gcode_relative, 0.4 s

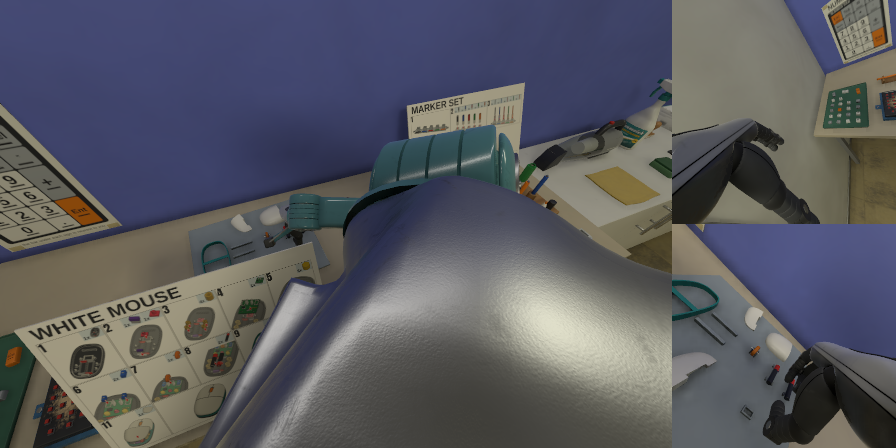R 330 -435 867, 0 0 -100, 71 -70 0, 18, tips 17 23 107, 17 70 108, 7 44 74. L 399 459 1240, 0 0 -100, -100 0 0, 96, tips 15 12 123, 21 -106 124, 4 -106 125. Base. Head -69 51. Camera 66 -71 1454, 23 -59 -78, -93 -36 0

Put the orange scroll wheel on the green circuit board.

T1 G91 G1 X70.0 Y7.8 Z-3.2 A0.0 B-0.1 C1.2 S18.5
